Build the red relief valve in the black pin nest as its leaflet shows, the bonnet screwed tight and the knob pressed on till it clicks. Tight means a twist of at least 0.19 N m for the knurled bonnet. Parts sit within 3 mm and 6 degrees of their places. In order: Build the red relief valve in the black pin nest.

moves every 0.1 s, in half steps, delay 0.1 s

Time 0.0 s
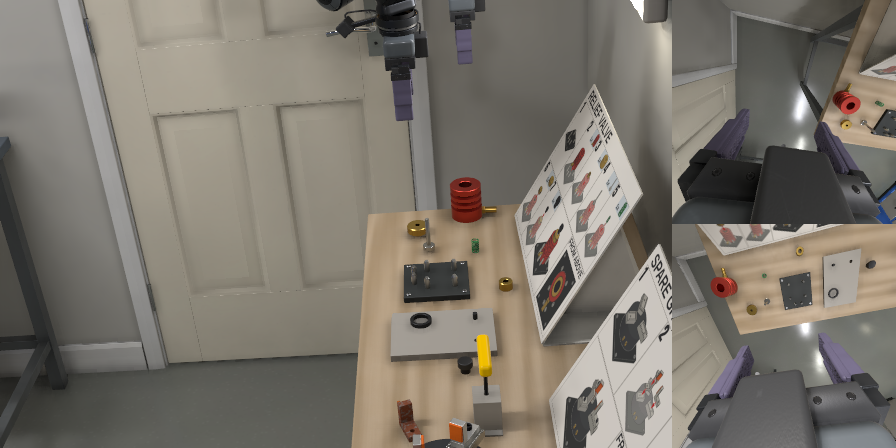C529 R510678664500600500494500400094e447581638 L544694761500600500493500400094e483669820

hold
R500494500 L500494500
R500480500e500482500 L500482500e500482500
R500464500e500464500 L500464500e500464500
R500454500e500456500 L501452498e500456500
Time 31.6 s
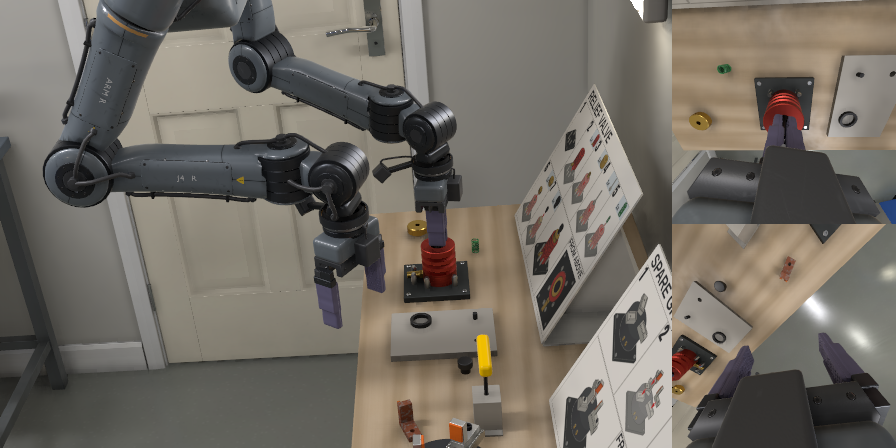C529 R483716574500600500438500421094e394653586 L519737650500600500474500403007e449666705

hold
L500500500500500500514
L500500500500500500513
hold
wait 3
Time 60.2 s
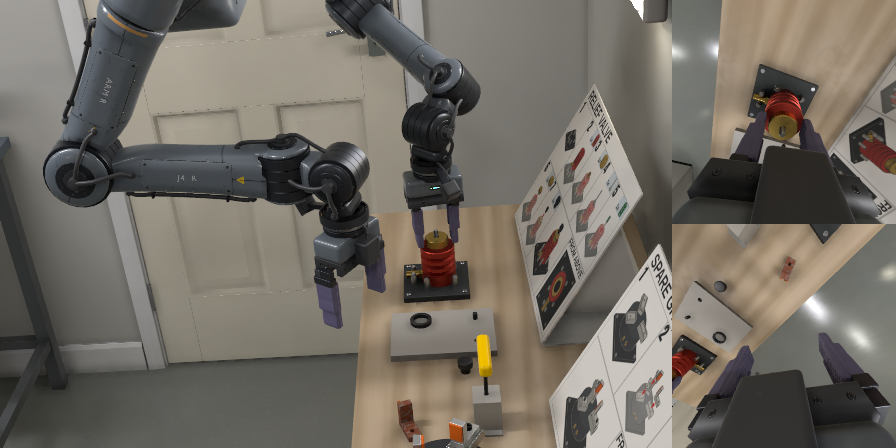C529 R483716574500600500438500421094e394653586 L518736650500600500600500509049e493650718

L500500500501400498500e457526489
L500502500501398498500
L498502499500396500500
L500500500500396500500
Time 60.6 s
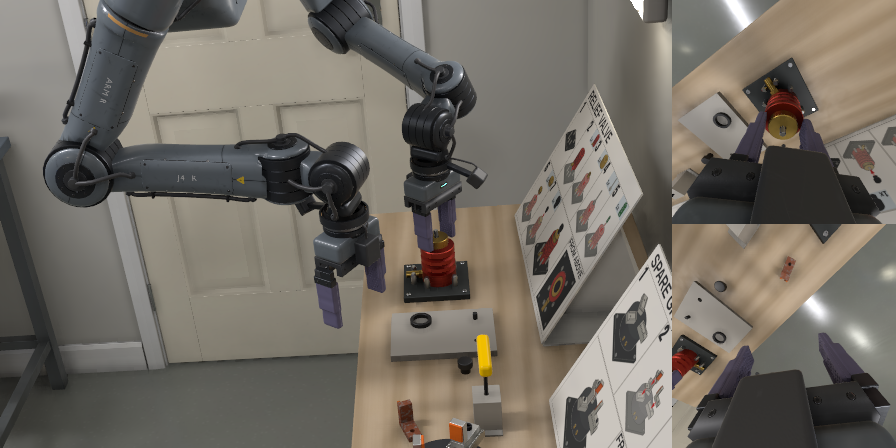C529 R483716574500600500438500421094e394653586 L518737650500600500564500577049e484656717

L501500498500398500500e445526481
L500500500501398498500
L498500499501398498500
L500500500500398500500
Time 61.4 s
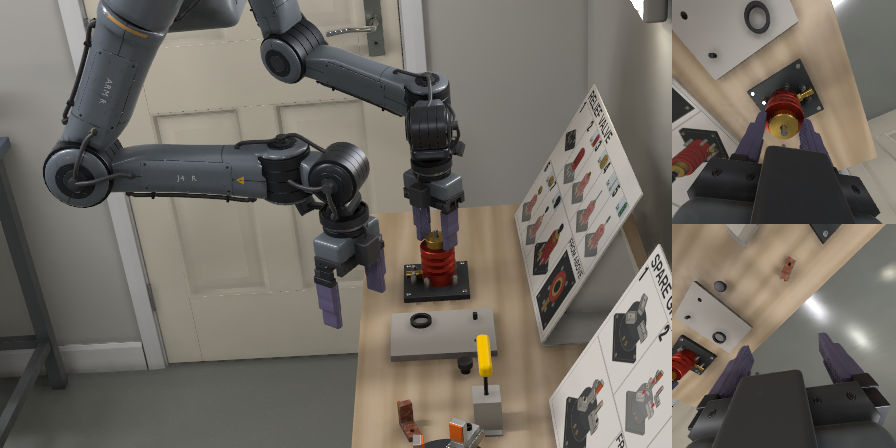C529 R483716574500600500438500421094e394653586 L518737650500600500422500563049e462664709

L501500498500398500500
L500500500501398498500
L500500500501400498500
L500500500501400498500
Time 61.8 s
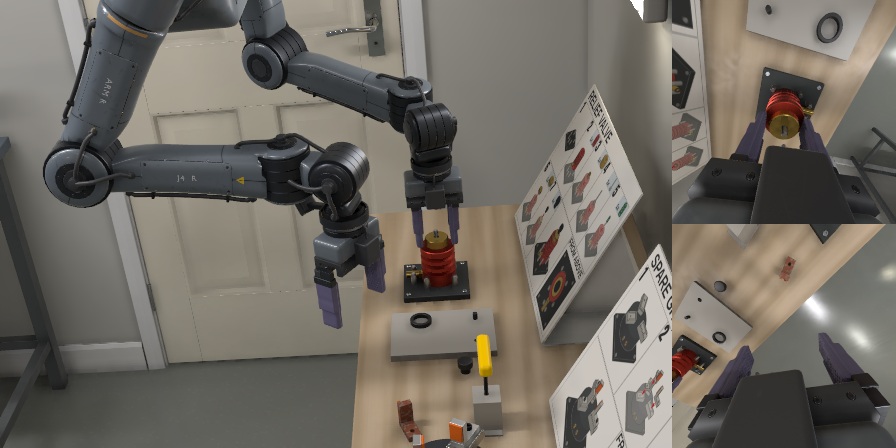C529 R483716574500600500438500421094e394653586 L518736650500600500401500489049e454665707

L501500498501398498500
L500500500500398500500
L500500500500398500500
L500500500501398498500
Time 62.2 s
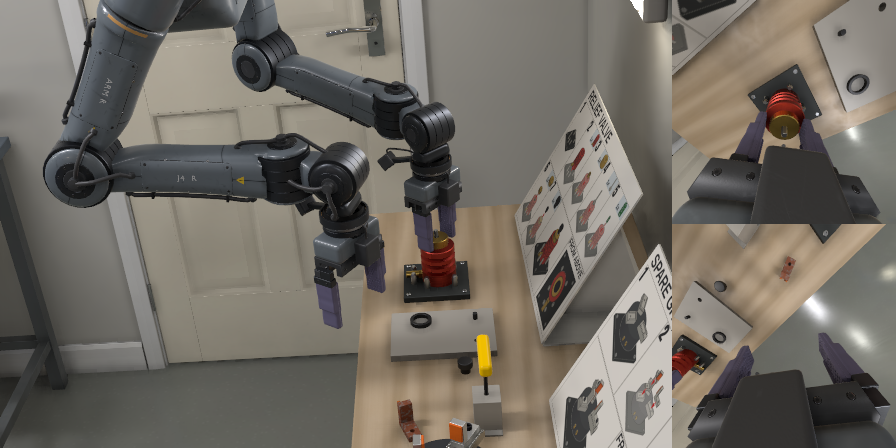C529 R483716574500600500438500421094e394653586 L518737650500600500437500423049e449666706

L500500500501398498500
L500500500500402500500
L500500500500418500500
L500500500500438500484
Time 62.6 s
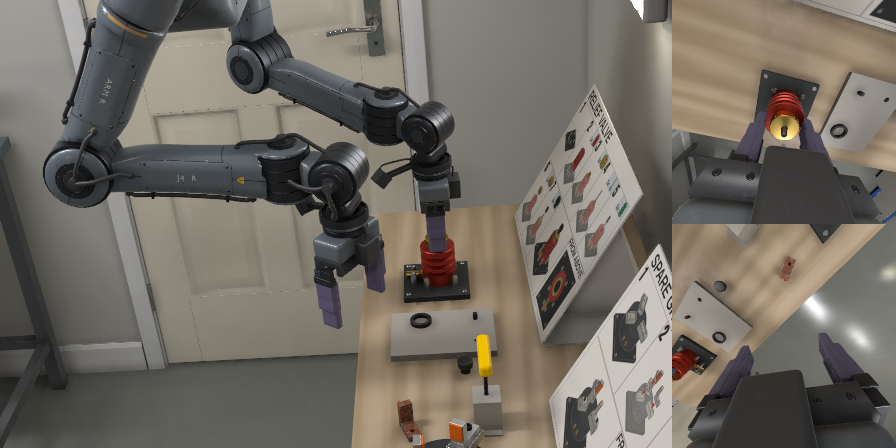C529 R483716574500600500438500421094e394653586 L518737650500600500509500400049e447666704

L500500500501462498500
L500500500501480498500
hold
hold
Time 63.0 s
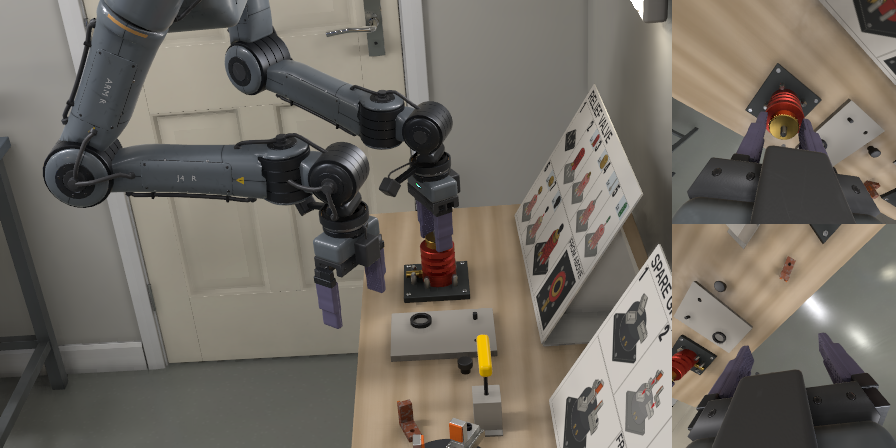C529 R483716574500600500438500421094e394653586 L518736650500600500540500408047e447666703

hold
L500500500500500500493
L500500500500500500504
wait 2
L499500502500522500500
L499500502500548500500
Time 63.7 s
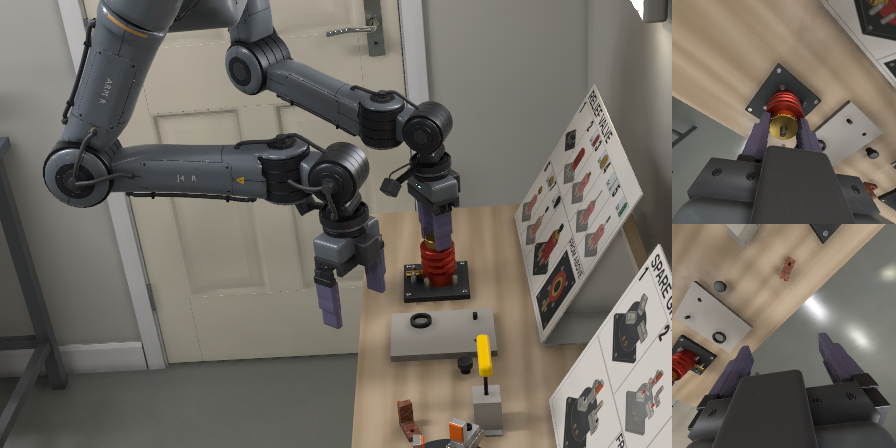C529 R483716574500600500438500421094e394653586 L518736650500600500542500409039e447666703

L500500500500576500500
L500500500499596502500
L500500500499604502500
L500500500500606500500
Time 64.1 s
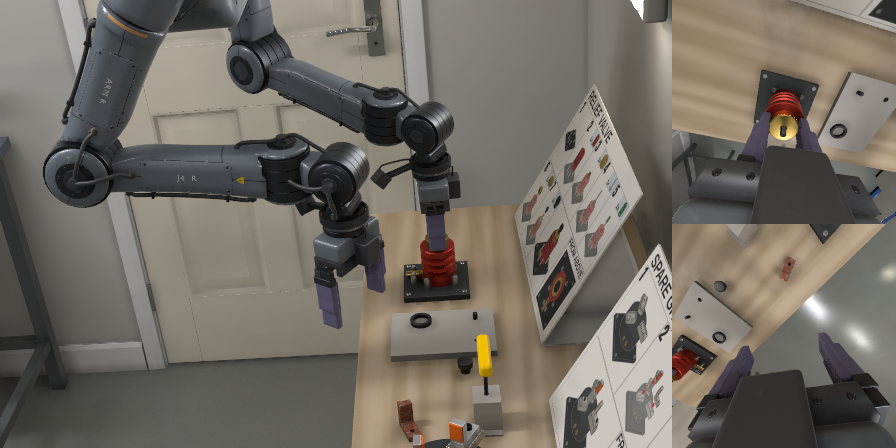C529 R483716574500600500438500421094e394653586 L518736650500600500490500400039e448666704

L500500500500606500500
L501500503500606500500
L501500503500606500500
L502500501502606501500
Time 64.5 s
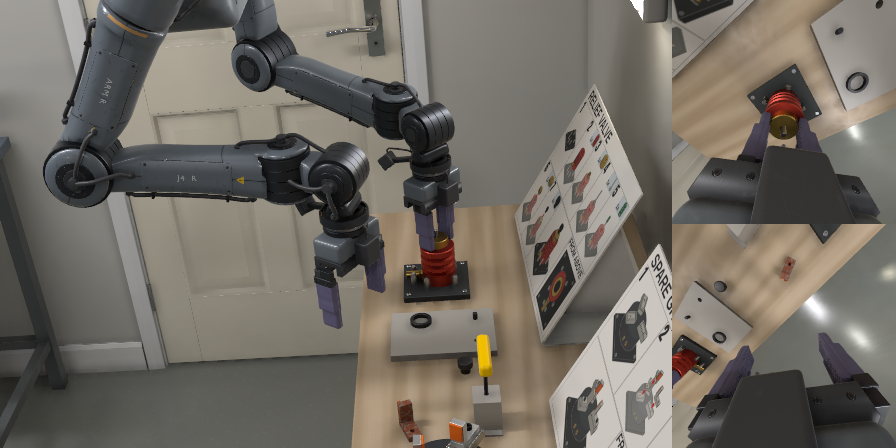C529 R483716574500600500438500421094e394653586 L518737650500600500421500439039e450666706

L502500501502606501500
L501500503500604500500
L499500502500604500500
L502500501502606501500
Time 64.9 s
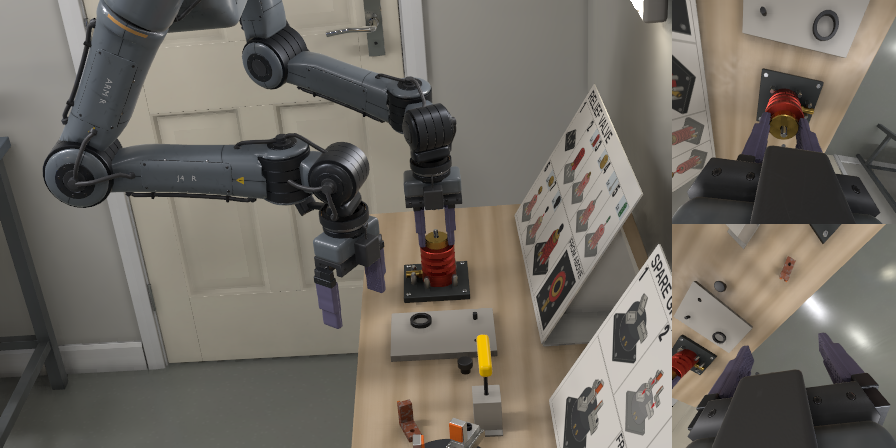C529 R483716574500600500438500421094e394653586 L518737650500600500401500514039e455665708

L502500501502606501500
L501500503500604500500
L501500503500604500500
L502500501500606500500
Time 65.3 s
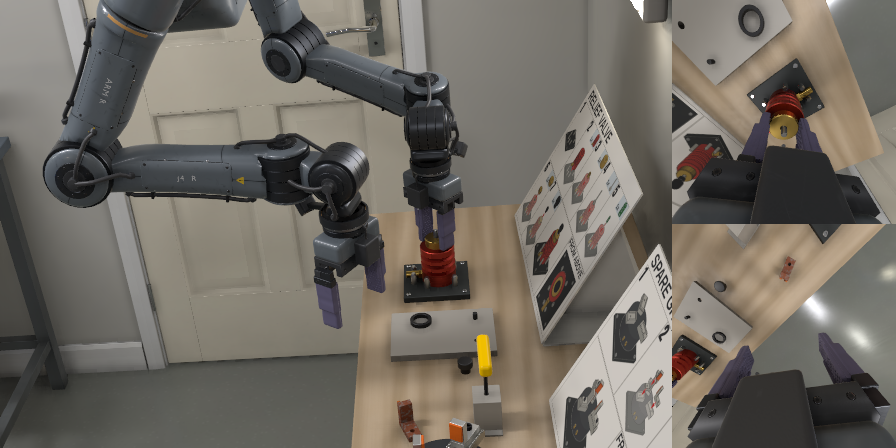C529 R483716574500600500438500421094e394653586 L518737650500600500434500575039e465664710

L502500501500606500500
L502500501500604500500
L502500501500604500500e551476516
L500500500500606500500
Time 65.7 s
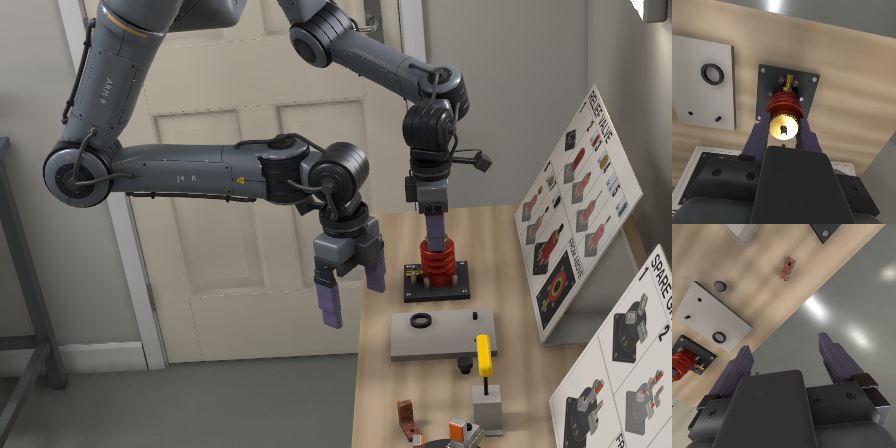C529 R483716574500600500438500421094e394653586 L518737650500600500508500600039e478659715

L499500502500606500500
L501500503500604500500
L499500502500604500500e541476509
L500500500502604501500
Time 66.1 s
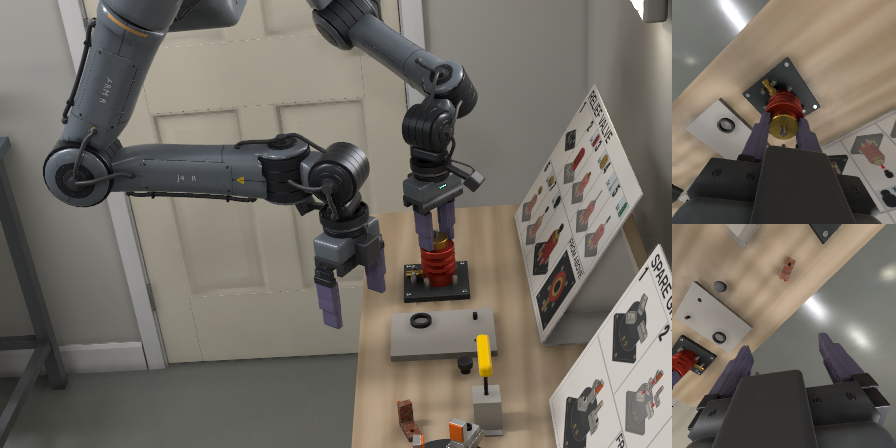C529 R483716574500600500438500421094e394653587 L518737650500600500583500555039e489653718

L500500500502606501500
L501500503500602500500
L501500503500586500500
L499500502500564500515
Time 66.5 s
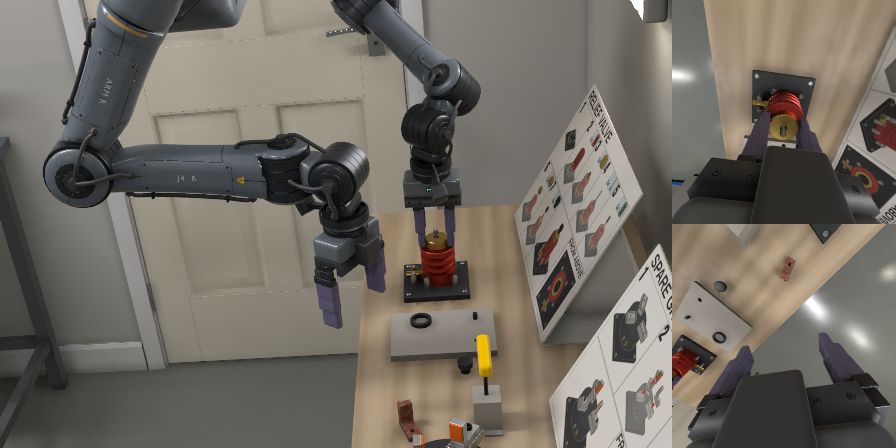C529 R483716574500600500438500421094e394653586 L518737650500600500598500479039e498647719

L500500500500540500510
L500500500500520500500
L500500500500508500500
L500500500
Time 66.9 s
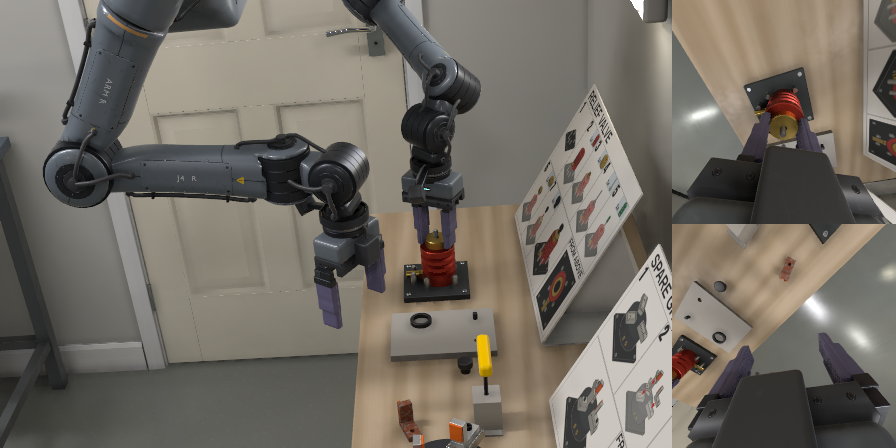C529 R483716574500600500438500421094e394653586 L518737650500600500586500448039e501644719

hold
hold
hold
hold
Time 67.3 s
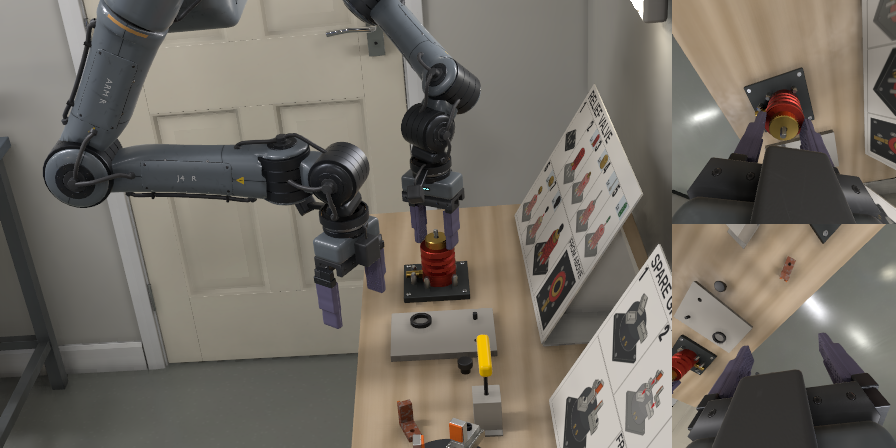C529 R483716574500600500438500421094e394653586 L518737650500600500585500447049e501644719

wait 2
L500500500500478500500
L500500500500452500500
L500500500500426500500
L500500500500408500500
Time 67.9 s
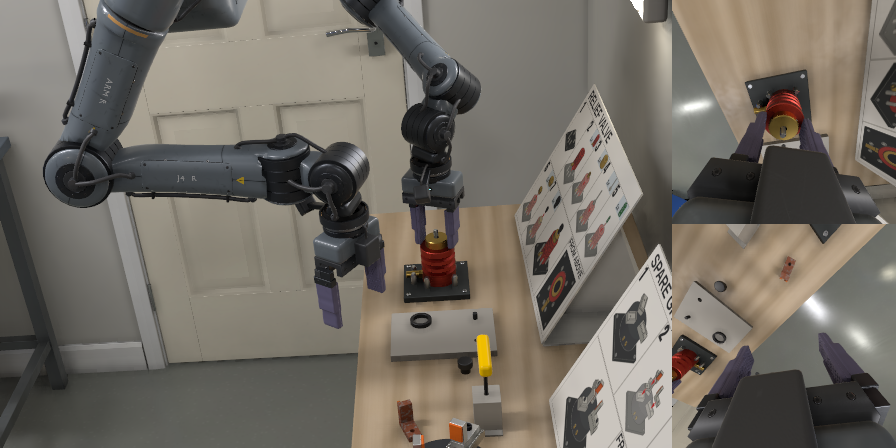C529 R483716574500600500438500421094e394653586 L518737650500600500593500463049e500646719

L500500500500398500500
L500500500500396500500e460528494
L500500500501396498500
L499502502503396499500
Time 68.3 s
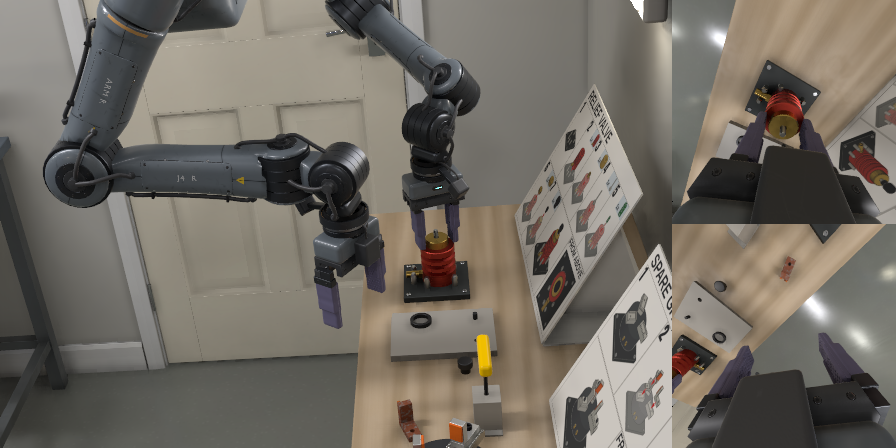C529 R483716574500600500438500421094e394653586 L518737650500600500594500535049e493651718

L500500500500398500500
L501500498500398500500e452526487
L500500500500396500500
L498502499501396498500
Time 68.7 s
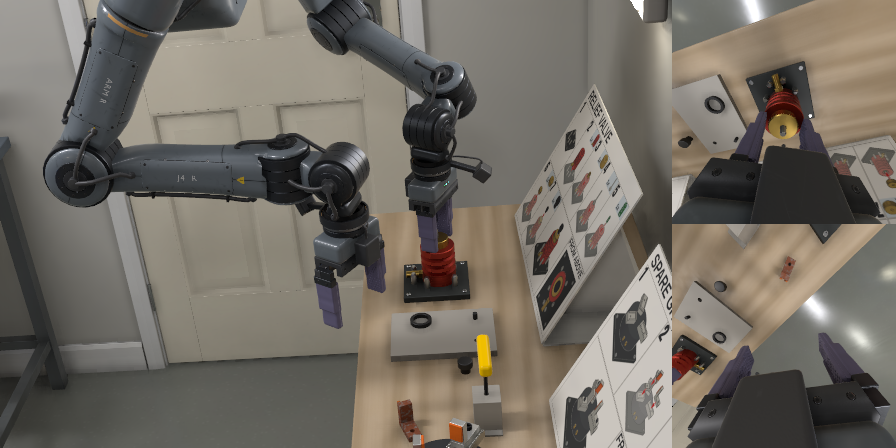C529 R483716574500600500438500421094e394653587 L518737650500600500541500591049e483656716

L502500501501398498500
L500500500500398500500e442524479
L500500500500396500500
L498500499501398498500
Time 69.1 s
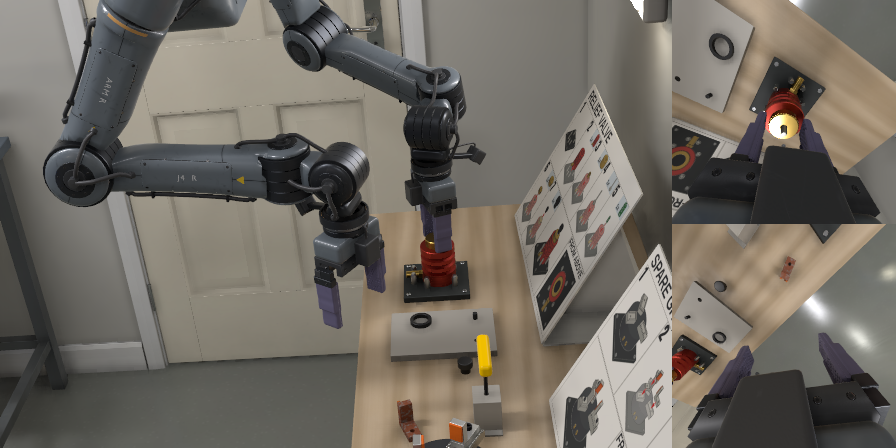C529 R483716574500600500438500421094e395653587 L518737650500600500473500596049e472661712

L500500500501398498500
L500500500500398500500
L500500500500398500500
L501500498501398498500
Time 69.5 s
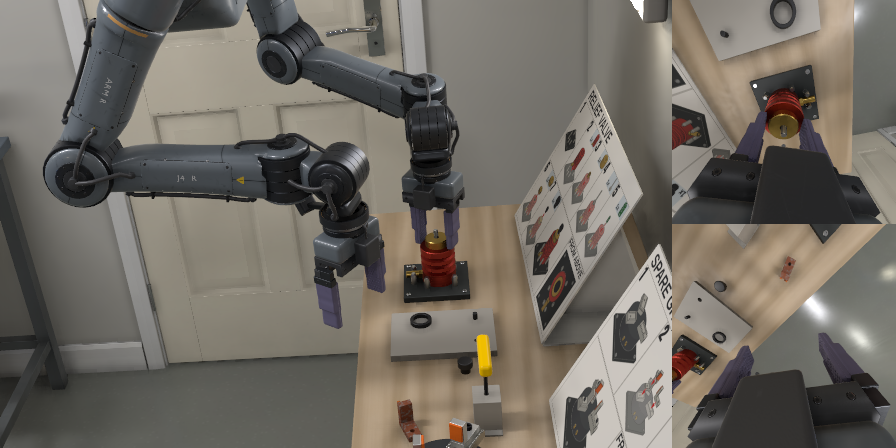C529 R483716574500600500438500421094e394653586 L518737650499600500408500540049e460664708

L500500500501398498500
L500500500501398498500
L500500500501398498500
L500500500500398500500
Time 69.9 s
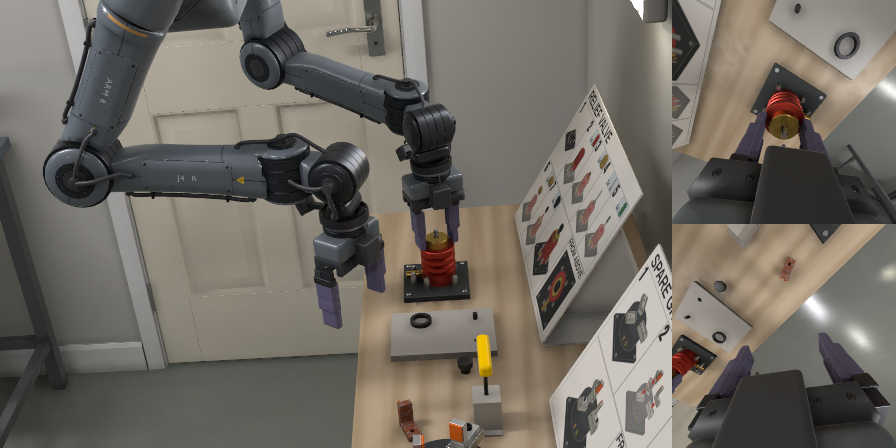C529 R483716574500600500438500421094e394653586 L518737650500600500407500463049e453665707

L501498498500396500500
L501500498501396498500
L500500500501398498500
L499500502500402500500
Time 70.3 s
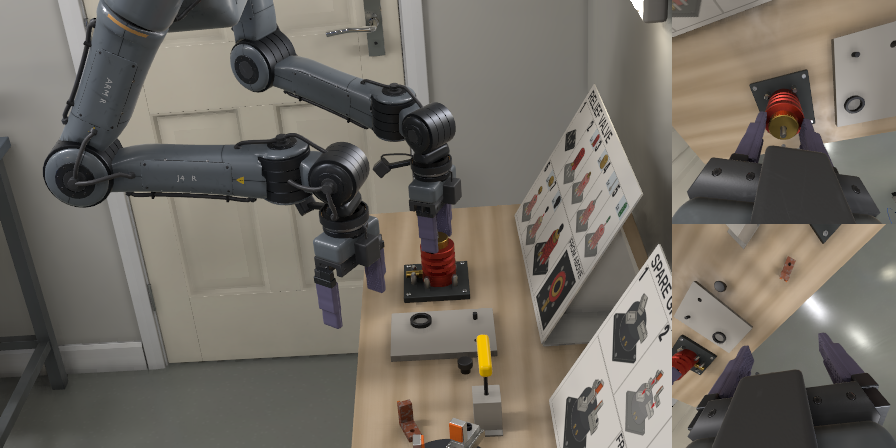C529 R483716574500600500438500421094e394653586 L518737650500600500452500412049e449666705

L500500500500418500500
L500500500501438498478
L500500500501462498500
L500500500500480500500
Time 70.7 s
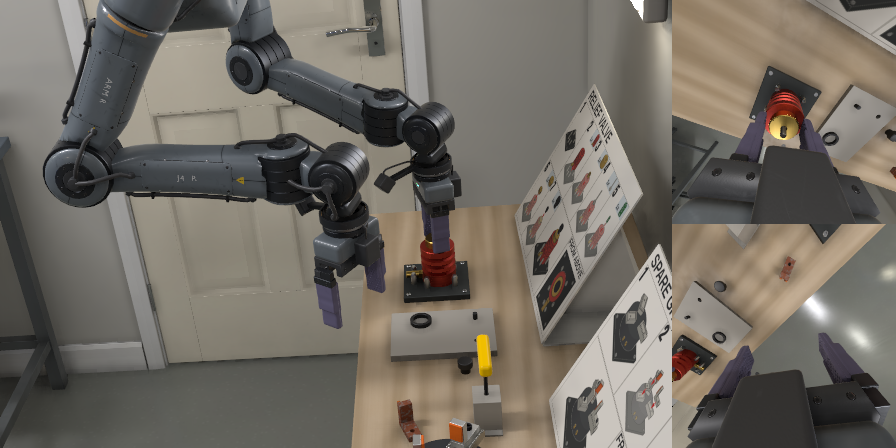C529 R483716574500600500438500421094e394653586 L518737650500600500523500403049e447666704

L500500500500492500500
hold
hold
hold
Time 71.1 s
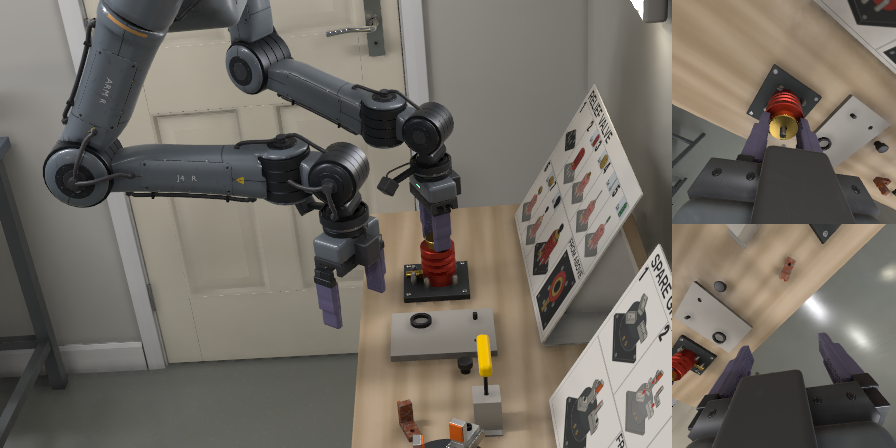C529 R483716574500600500438500421094e394653586 L518737650500600500532500405039e447666703

hold
L500500500500522500500
L500500500500548500500
L500500500500572500500
L499500502500592500500
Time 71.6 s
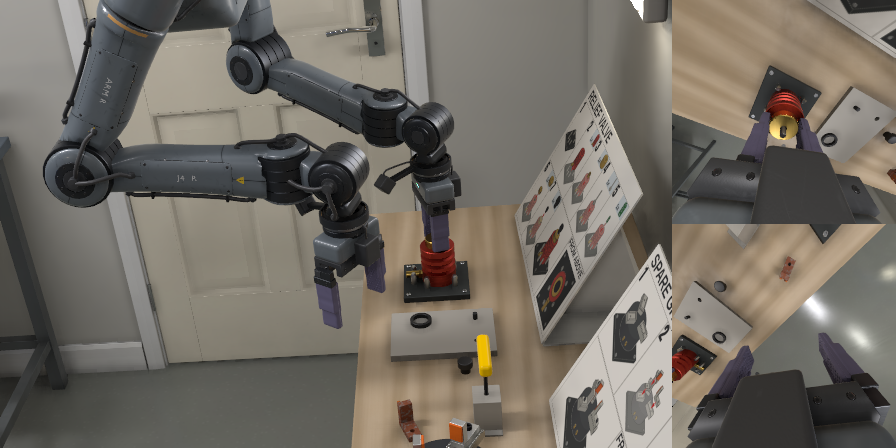C529 R483716574500600500438500421094e394653586 L518737650500600500515500401039e448666704

L501500503500602500500
L501500503500604500500
L501500503502604501500
L501500503502602501500
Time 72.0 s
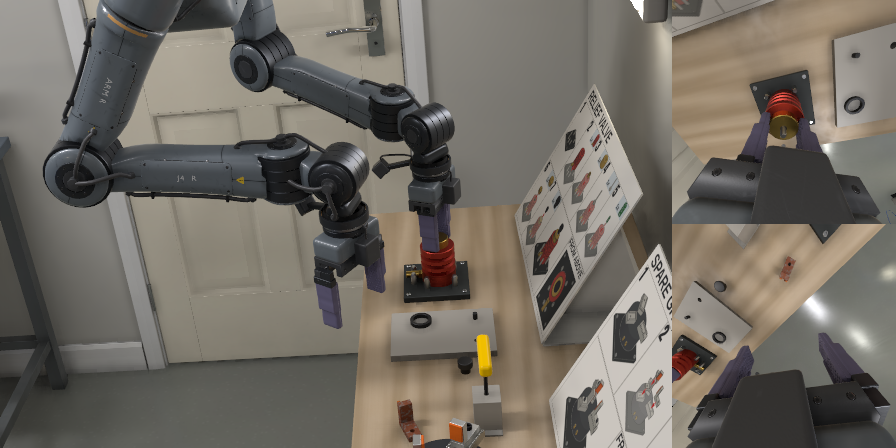C529 R483716574500600500438500421094e394653586 L518737650500600500453500412039e449666706

L501500503500602500500
L501500503502604501500
L502500501502604501500
L501500503502604501500
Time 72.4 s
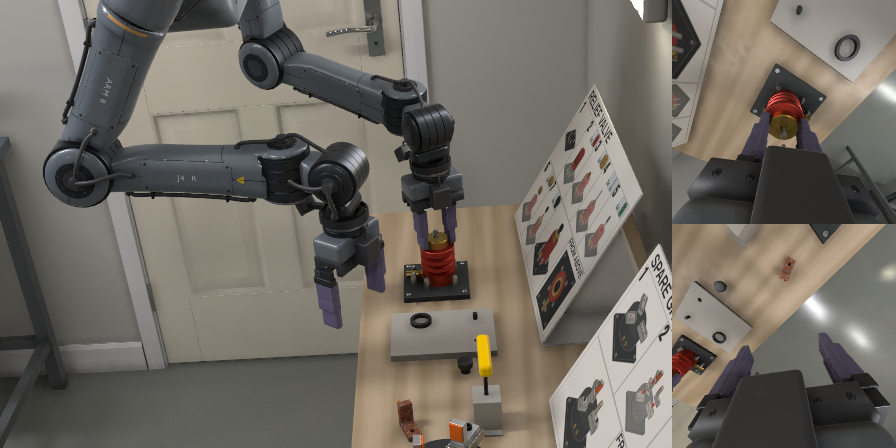C529 R483716574500600500438500421094e394653586 L518737650500600500402500480039e454665708

L501500503500604500500
L501500503502602501500
L502500501502602501500
L501500503502604501500
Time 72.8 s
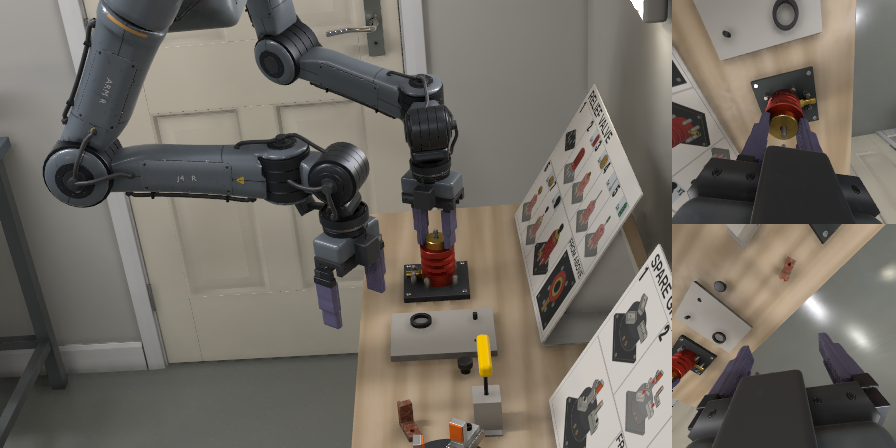C529 R483716574500600500438500421094e394653586 L518737650500600500412500547039e462664709

L501500503500604500500
L501500503502602501500
L501500503502590501500
L501500503502576501500
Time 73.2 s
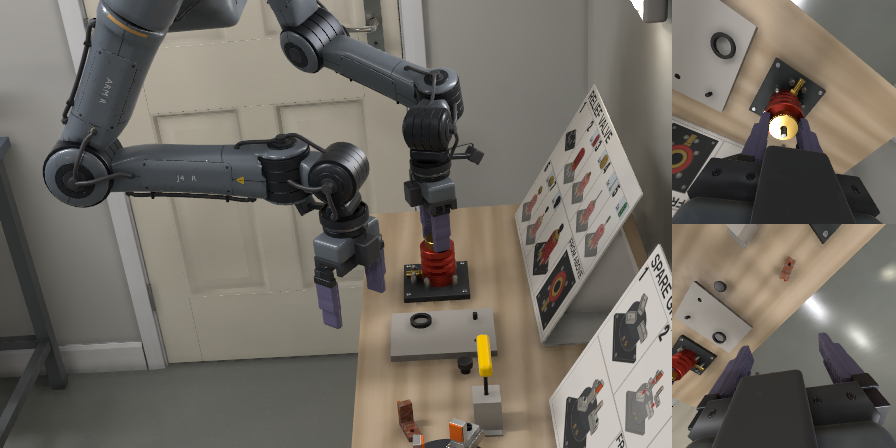C529 R483716574500600500438500421094e394653586 L518737650500600500479500598039e474661713

L501500503503570499500
L501500503501570498500
L499500502500570500500
L501500503502568501500
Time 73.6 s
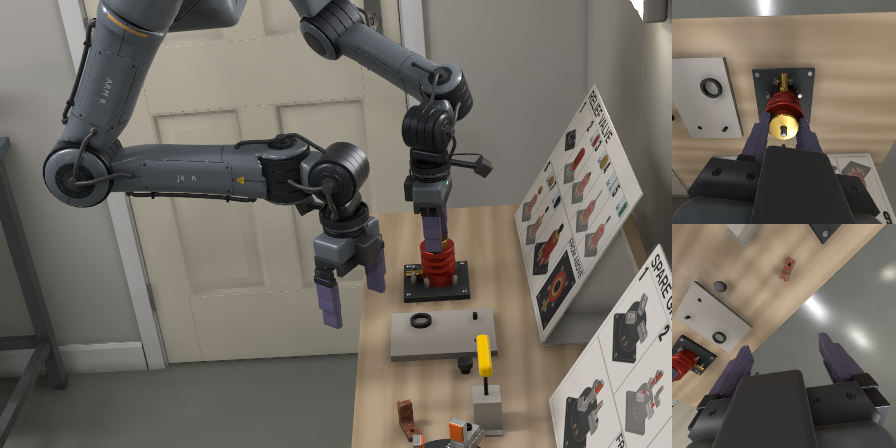C529 R483716574500600500438500421094e394653586 L518737650501600500533500594039e483657717

L501500503502570501500e529484503
L499500504502570501517
L499500504502548501500
L501500503500526500500
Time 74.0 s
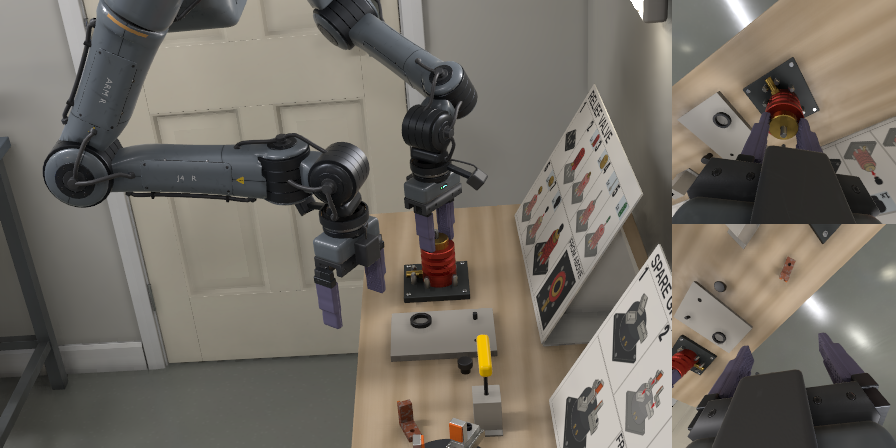C529 R483716574500600500438500421094e394653586 L518737650500600500575500566039e489653718

hold
hold
hold
hold
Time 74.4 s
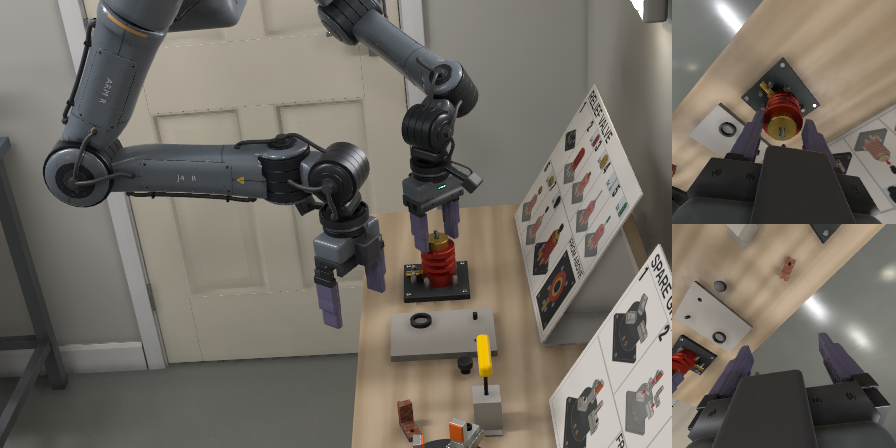C529 R483716574500600500438500421094e394653587 L518737650500600500582500557056e490652718

hold
hold
L500500500500500500471
hold
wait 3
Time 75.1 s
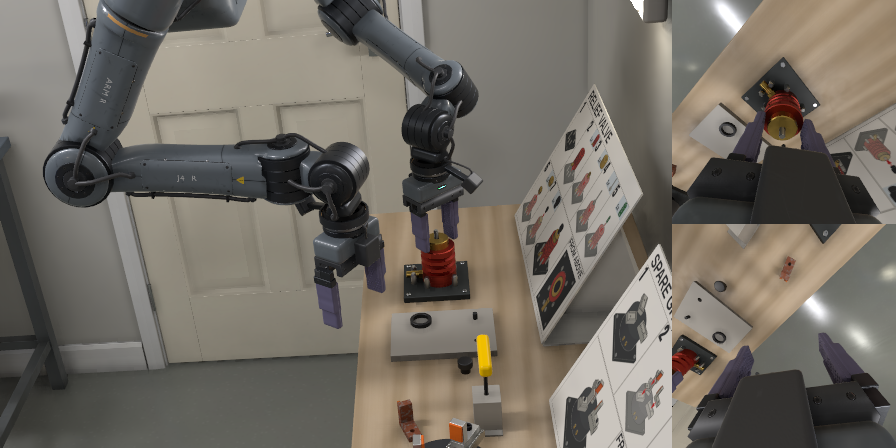C529 R483716574500600500438500421094e394653586 L518737650500600500582500557045e490652718

hold
L500500500
hold
L500500500500508500500
L500500500500520500500
